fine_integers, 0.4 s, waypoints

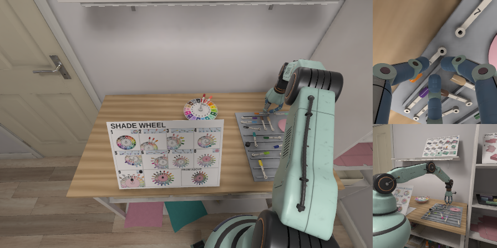R 514 -452 47, 6 -3 -100, -98 18 -7, 18, tips 0 -17 147, 15 9 146, -15 8 147. Base. Camera 41 185 741, 59 -20 -78, -33 -95 0
51391,-45213,4711,-19907,23902,-968,1799,0,-1684,14666,1462,878,14638,-1487,840,14662,0,0,0

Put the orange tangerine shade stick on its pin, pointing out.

51189,-46413,4511,-26406,16980,-330,1807,0,-1602,14665,1400,797,14698,-1412,851,14656,-11,-14,0
